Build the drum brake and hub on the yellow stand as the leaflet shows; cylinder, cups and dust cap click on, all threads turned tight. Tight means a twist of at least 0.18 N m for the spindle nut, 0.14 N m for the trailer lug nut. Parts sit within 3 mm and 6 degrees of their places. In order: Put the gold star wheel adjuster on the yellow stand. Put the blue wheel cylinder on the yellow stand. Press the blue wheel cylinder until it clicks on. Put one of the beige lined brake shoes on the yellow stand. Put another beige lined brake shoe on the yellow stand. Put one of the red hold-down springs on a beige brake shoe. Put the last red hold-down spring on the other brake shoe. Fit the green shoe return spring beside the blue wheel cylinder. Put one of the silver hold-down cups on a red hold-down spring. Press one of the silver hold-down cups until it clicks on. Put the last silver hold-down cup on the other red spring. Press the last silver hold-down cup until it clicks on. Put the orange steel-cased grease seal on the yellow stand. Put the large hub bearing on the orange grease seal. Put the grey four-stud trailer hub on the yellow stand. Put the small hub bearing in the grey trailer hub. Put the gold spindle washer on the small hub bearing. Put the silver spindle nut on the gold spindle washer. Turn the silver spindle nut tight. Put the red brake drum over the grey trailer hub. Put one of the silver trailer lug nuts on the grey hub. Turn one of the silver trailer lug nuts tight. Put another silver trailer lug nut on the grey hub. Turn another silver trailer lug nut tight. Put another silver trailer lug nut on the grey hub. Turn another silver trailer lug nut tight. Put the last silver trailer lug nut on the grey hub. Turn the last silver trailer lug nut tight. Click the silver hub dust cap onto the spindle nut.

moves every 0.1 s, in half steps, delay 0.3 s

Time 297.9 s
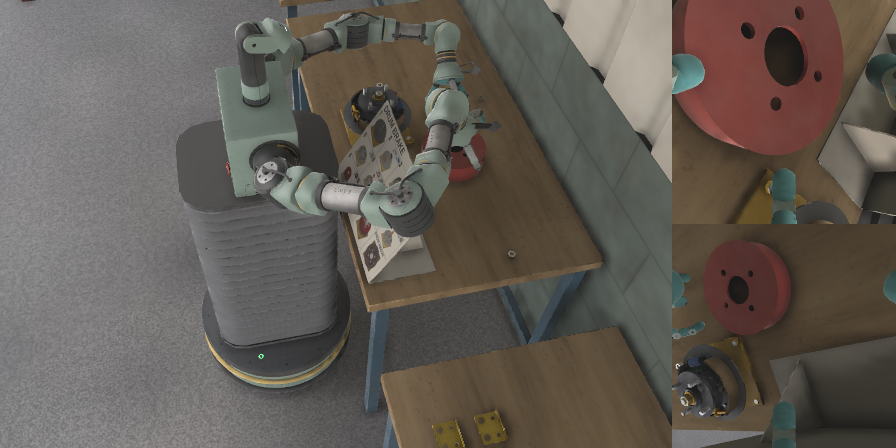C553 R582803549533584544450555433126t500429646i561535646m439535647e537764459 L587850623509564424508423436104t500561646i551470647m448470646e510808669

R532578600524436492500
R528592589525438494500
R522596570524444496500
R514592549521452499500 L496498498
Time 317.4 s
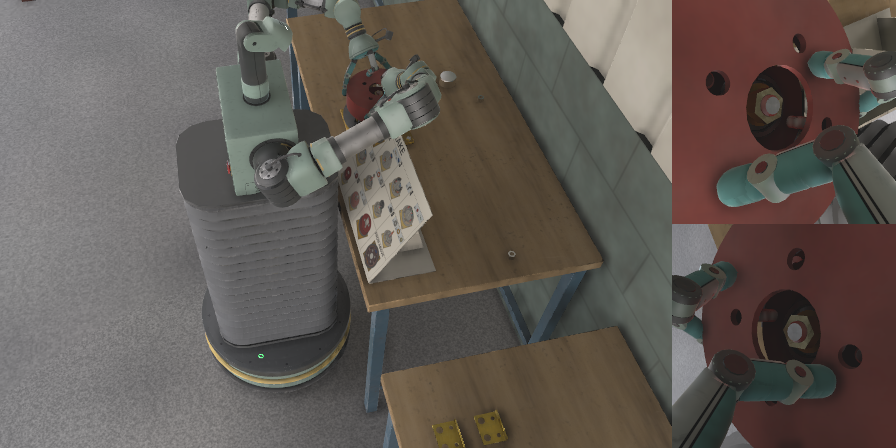C553 R533836635464569563538573443136t500525623i583552636m415562631e544763535 L530836641539565435531424443139t500471604i584449635m414440631e439797701

R481488517 L510488476
R482492518 L510492476
R482502518 L510498474
R481512517507504503500 L510508474
R481520517 L509518473
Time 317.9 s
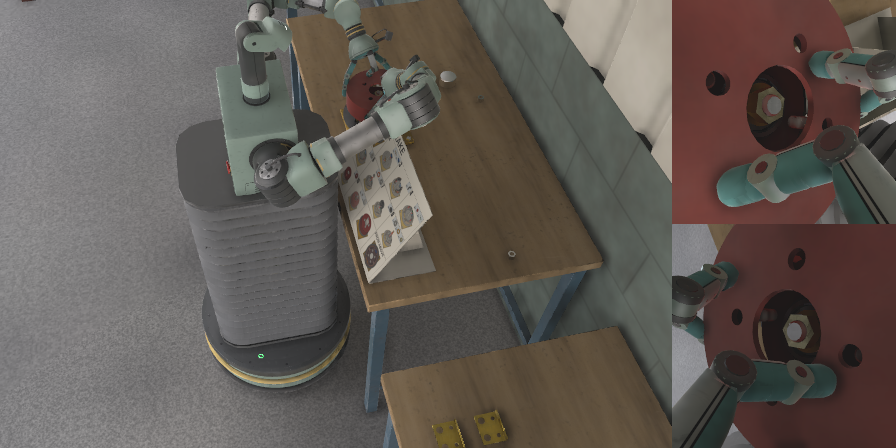C553 R533836635464569563538573443136t500525623i583552636m415562631e544763535 L530836641540565435531424443139t500471604i584449635m414440631e439797701

R478524518 L509522473496500494500
R478524518 L509524473
R478524518 L509524473
R478516518506504505500 L507516472
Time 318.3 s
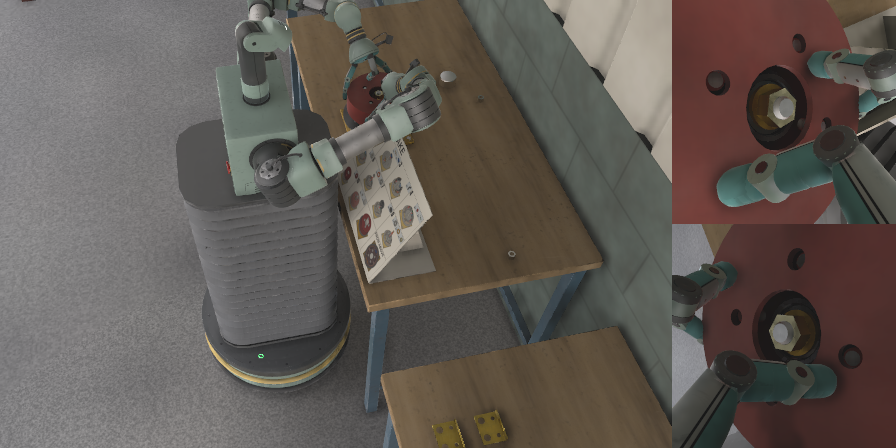C553 R534841635464568564538573443136t500525623i583552636m415562631e545767535 L530841641539565435530424443139t500471604i584449635m414440632e440798701

R478506518 L509504473494498495500
hold
hold
hold
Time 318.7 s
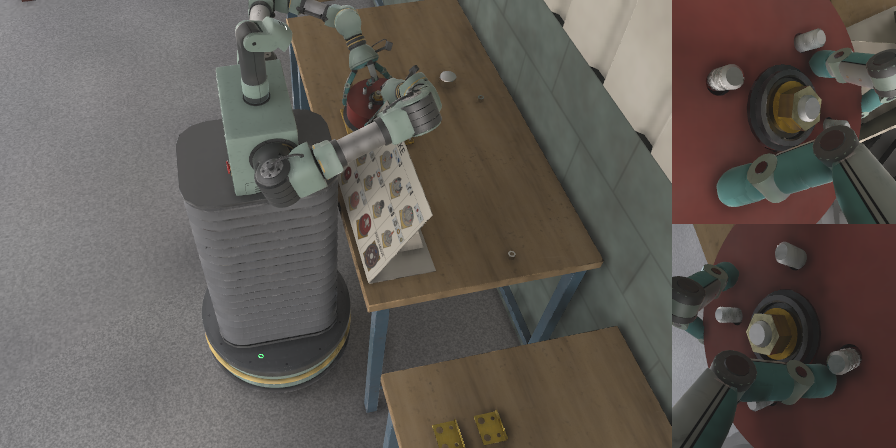C553 R534845635464568564538573443136t500525623i583551636m414561631e546770536 L530846641539565435530424442139t500471604i584449635m413441632e440799701

R492498498 L496492494
R504496478 L483492516
R518492453 L472488540
R528486438 L463480553i471516511m532523515
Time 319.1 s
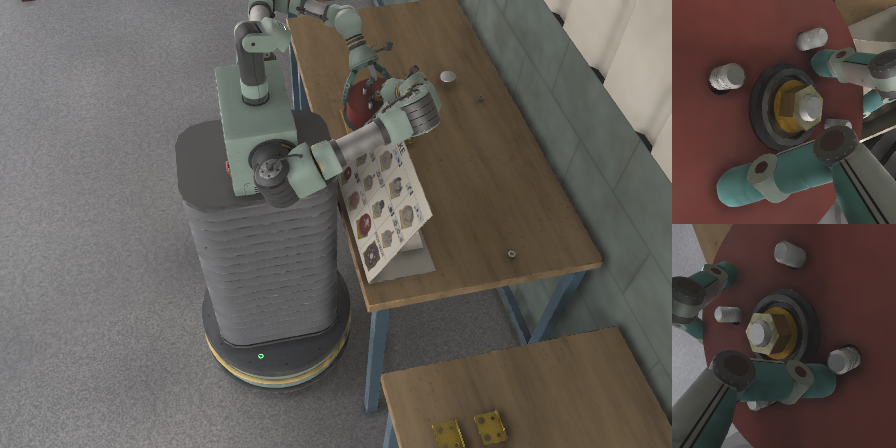C553 R534845635465569563538573443136t500525623i583551636m414561631e546770536 L530846641539566435530425442138t500471604i585450635m413442632e440799701

R534466439m528482512 L464460551i473510508m530515511
R537444451t500500501i479491506m523490508e506476452 L470442543i478508506m525509508
R536428466i487491504m514494504e497464465 L479428534i486508503m517505504
R534428476i493495502m509492503e492462474 L482428527t500501498i492508502m510505503
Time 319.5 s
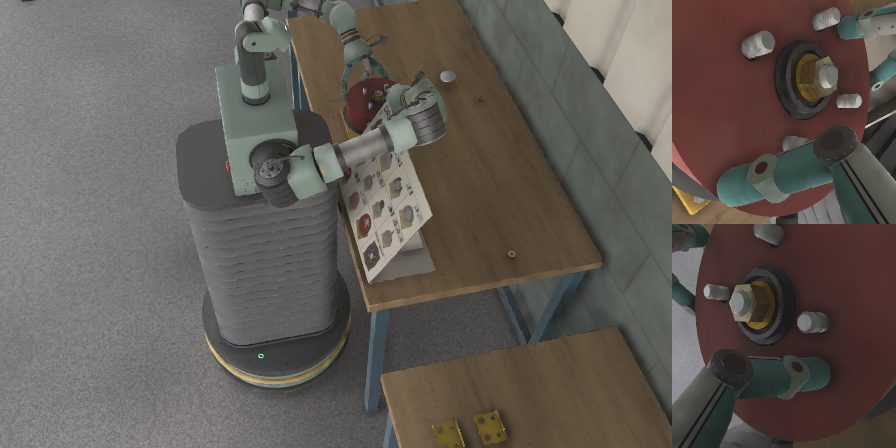C553 R538844627464567565536574444109t500522627i572538644m426541643e549771529 L525844648540563434529423444113t500471604i572463643m426460644e434797701

R521448484m505494501 L488448516m504507502
R510470489i499499500 Lt500501497m502506501
hold
hold
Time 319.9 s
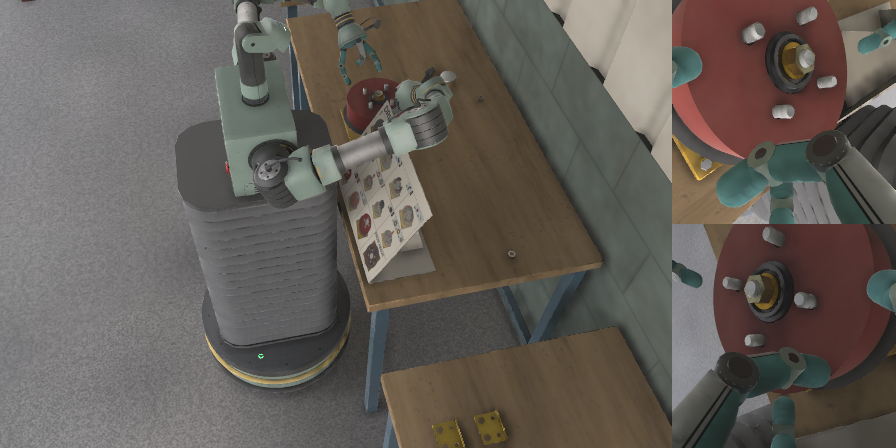C553 R544834622464566566536575445084t500522629i555529649m443532649e549765521 L522834655541562434529422444087t500471603i555472648m445467649e427794700

L498496499
hold
R501474498t500472514i499502498m503501498 L503500508505488504500t500527534i495498499m498497497
R504434500t500445518i495500498m506499498 L510504525514466511500t500552546i491500499m502499497
R509390500i494499498m507498499 L518508540524446520500i491501499m503500497
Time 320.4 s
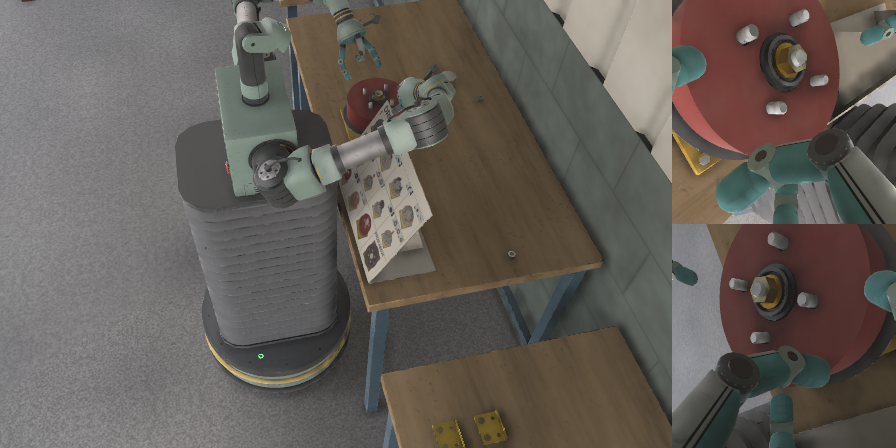C553 R544832621464566566536575445081t500522629i554529649m445530649e548763520 L521832655541562434529422445083t500472601i554473648m447472650e426794700

R510360498i492496499m509495499e467428500 L523510549526436524500i491504500m507503499
R511350486499506497500t500460501i491495500m510494500e459416489 L526512552525432527500t500528505i490506500m509505500
R515358465495516497500t500470500i490494500m510494500e450406471 L529514554521430530500t500538500i490506500m510506500
R519390434491530496500t500488498i490494500m510494500e444402446 L530514557519428534500t500523499i490506500m510506500
